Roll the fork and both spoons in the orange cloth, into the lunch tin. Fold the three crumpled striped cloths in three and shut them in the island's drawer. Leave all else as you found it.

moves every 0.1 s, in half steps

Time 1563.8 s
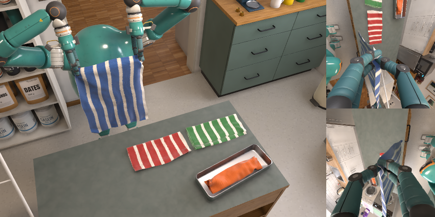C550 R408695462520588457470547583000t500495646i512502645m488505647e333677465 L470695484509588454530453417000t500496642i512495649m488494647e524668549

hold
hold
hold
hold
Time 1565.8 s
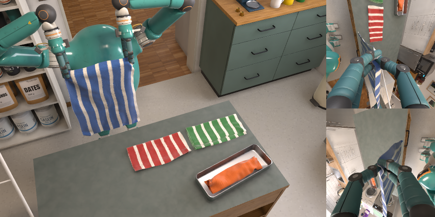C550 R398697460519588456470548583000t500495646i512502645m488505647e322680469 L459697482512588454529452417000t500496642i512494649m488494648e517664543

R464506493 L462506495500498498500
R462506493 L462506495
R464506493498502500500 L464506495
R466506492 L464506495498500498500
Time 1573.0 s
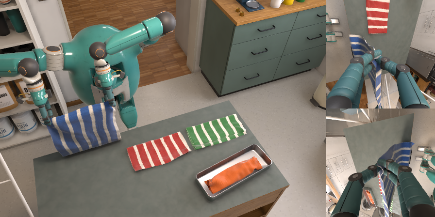C550 R378732428512593465470537588000t500495646i512501645m488505647e303699472 L439732452512593464531462413000t500496642i512495649m488494648e496671510

hold
hold
hold
hold
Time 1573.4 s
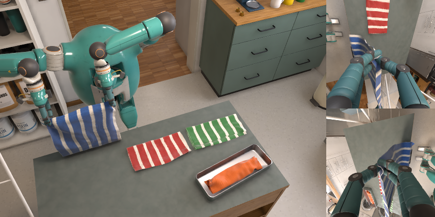C550 R378732428512593465470537588000t500495646i512501645m488505647e303699472 L439732452512593464531462413000t500496642i512495649m488494648e496671510

hold
hold
hold
hold
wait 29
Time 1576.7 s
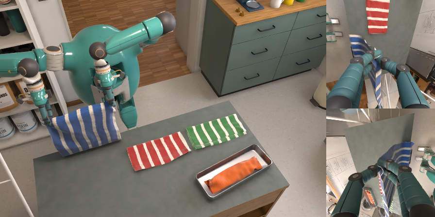C550 R378732428512593465470537588000t500495646i512501645m488505647e303699472 L439732452512593464531462413000t500496642i512495649m488494648e496671510

hold
hold
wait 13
R500502498 L502502500
R502508491502500500500 L504508491502500500500
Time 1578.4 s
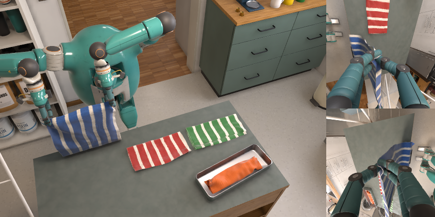C550 R378732427512593465470537588000t500495646i512501645m488505647e303699472 L439732452512593465531462413000t500496642i512495649m488494648e496671510

R505516485 L507516484
R506520480502500502500 L506522480502500502500
R506520480502500502500 L506522478502500502500
R506522480502500502500 L508522480502500502500
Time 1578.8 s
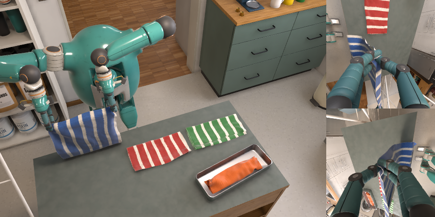C550 R380737423512594467469535588000t500495646i512501645m488505647e305700470 L440736447512593467531464412000t500496642i512495649m488494648e496674507

R506520480502500502500 L509520482502500502500
R506520480 L508520480
R506520480502500502500 L506520480502500500500
R506522480 L506522480504500501500
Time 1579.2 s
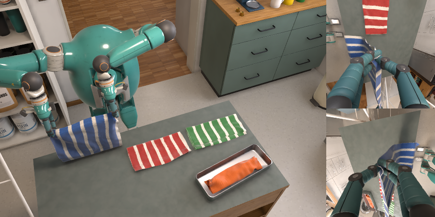C550 R381741419511594469469533589000t500495646i512501645m488505647e307701467 L442741443511594468531466411000t500496642i512495649m488494648e496678505

R506520480502500500500 L508522480
R506520480504500499500 L508522480
R506520480 L506520480502500500500
R506522480502500502500e512500489 L506520480504500501500
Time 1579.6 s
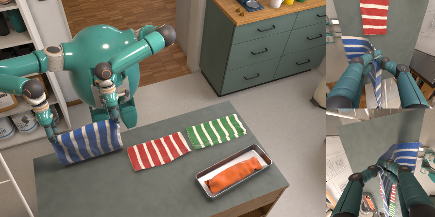C550 R383746415511595471469531590000t500495646i512501645m488505647e309703464 L443746439511595471531469410000t500496642i512495649m488494648e496681502

R506522480502500502500 L506520480
R508520480502500502500 L508520480502500502500
R506522480 L508522480
R506520480502500502500 L506522480502500502500
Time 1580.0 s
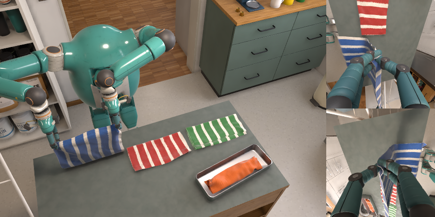C550 R385750410510596472468529590000t500495646i512501645m488505647e312704461 L445750434510596472532471410000t500496642i512495649m488494648e496685499

R506520480 L506520480
R506520480502500502500 L507520482502500500500
R506520480 L508520480502500502500
R506520480502500500500 L508520480502500502500
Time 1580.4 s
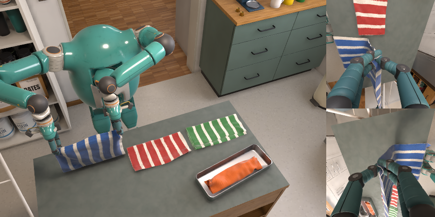C550 R386755406509596474468527591000t500495646i512501645m488505647e315706458 L447755430509596474532473409000t500496642i512495649m488494648e495689497

R506522480502500500500 L506522480502500502500
R506522480502500502500 L506520480
R506520480502500502500 L506520480502500500500
R506520480502500502500 L508520480502500502500
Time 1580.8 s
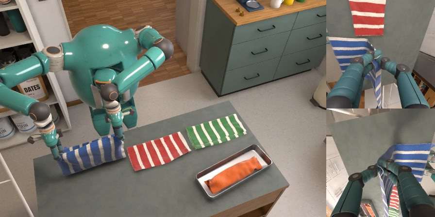C550 R388759402508597476468525591000t500495646i512501645m488505647e319708455 L448760426509597476532475409000t500496642i512495649m488493648e494693494

R504520481502500502500 L506520480502500502500
R504514489 L504512489
R501504496
hold
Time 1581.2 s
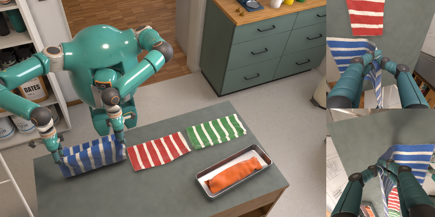C550 R388762400508597477468524592000t500495646i512501645m488505647e321709454 L449762424508597477532476409000t500496642i512495649m488493648e493695493

hold
hold
hold
hold
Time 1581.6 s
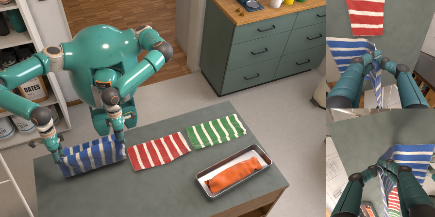C550 R388762400508597477467524591000t500495646i512501645m488505647e321709454 L449762424508597477532475409000t500496642i512495649m488493648e493695493

hold
hold
hold
R503510493502500500500 L502508491502500500500
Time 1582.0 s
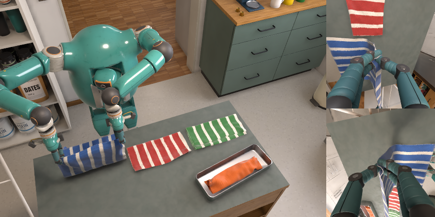C550 R388762400508597477468524591000t500495646i512501645m488505647e321709454 L449762424508597477532475409000t500496642i512495649m488493648e493695493

R504518487 L505518485502500502500
R505522483 L505524483502500502500
R507520482502500502500 L507520482502500502500
R505520483 L505518485
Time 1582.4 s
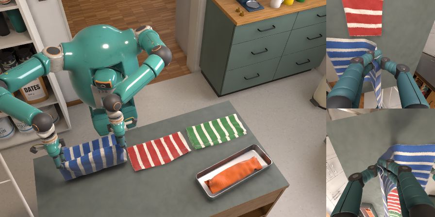C550 R390766396507598479467522592000t500495646i512501645m488505647e323711452 L450766420507598479533478408000t500496642i512495649m488493648e492699491

R505520483502500500500 L505520485502500500500
R505520483502500500500 L507520482502500500500
R507520482 L507520482502500502500
R507520482502500502500 L505520483502500502500
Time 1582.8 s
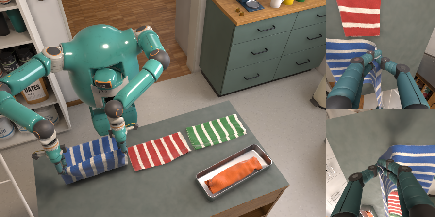C550 R391771392507598481467520592000t500495646i512501645m488505647e328715449 L451771416507598481532480408000t500496642i512495649m488493648e489705488

R507520482 L505520483
R507520482e517504491 L507518482
R507518482502500500500 L506518480502500502500
R506516480 L508518478
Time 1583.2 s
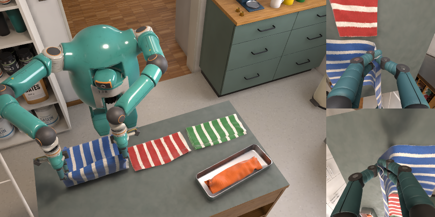C550 R392775389507598483467519593000t500495646i512501645m488505647e331716447 L453775412506598483533482407000t500496642i512495649m488493648e488708487

R506516476502500502500 L508516476502500502500
R508518476 L508516476
R508518478502500502500 L508518478502500500500
R506518480 L506518480502500500500
